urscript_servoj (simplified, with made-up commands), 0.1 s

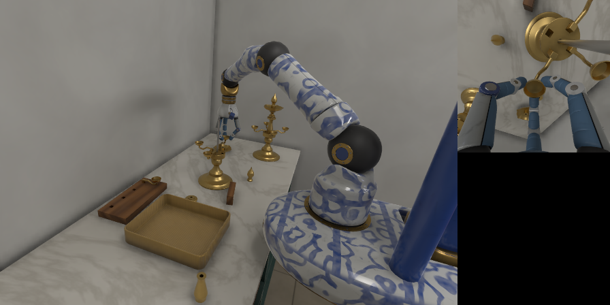R joints 30 54 -20 62 18 68 -51, 514 -385 184, -1 2 -100, 100 2 -1, 28, tips 0 -22 146, 20 11 146, -19 12 146. Torso joints 576. Base. Camera 150 614 555, 30 -87 -39, -93 -36 7
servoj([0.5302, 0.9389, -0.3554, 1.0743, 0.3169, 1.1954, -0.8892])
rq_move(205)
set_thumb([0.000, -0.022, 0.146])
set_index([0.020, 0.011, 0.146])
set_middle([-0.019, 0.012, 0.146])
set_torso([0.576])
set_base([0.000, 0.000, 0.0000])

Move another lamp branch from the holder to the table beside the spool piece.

servoj([0.5296, 0.9403, -0.3555, 1.0755, 0.3165, 1.1921, -0.8887])
rq_move(231)
set_thumb([0.000, -0.010, 0.141])
set_index([0.003, 0.002, 0.138])
set_middle([-0.004, 0.003, 0.138])
